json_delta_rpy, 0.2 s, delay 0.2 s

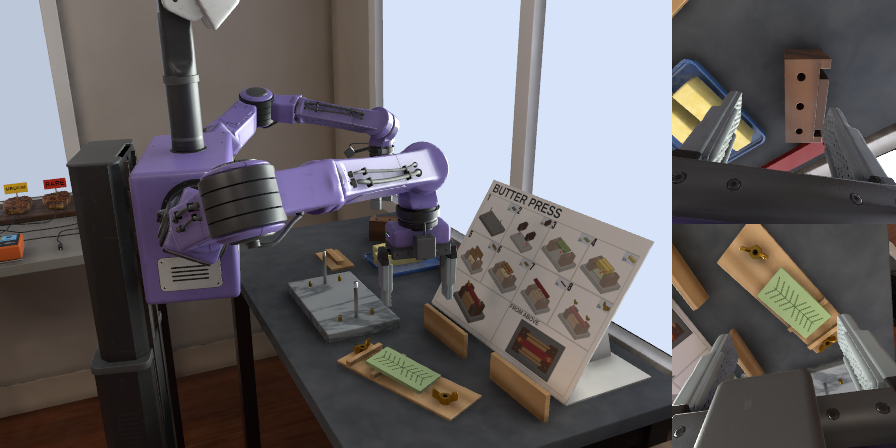R 421 -301 182, 0 0 -100, -100 -4 0, 94. L 512 405 120, 0 0 -100, 55 84 -1, 74. Base. Camera 163 -1246 651, 13 93 -33, 99 -14 -3

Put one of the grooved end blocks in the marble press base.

{"left": {"position": {"x": 0.6, "y": 1.5, "z": -10.1}, "rotation": {"roll": 0.0, "pitch": 0.0, "yaw": 0.9}}}
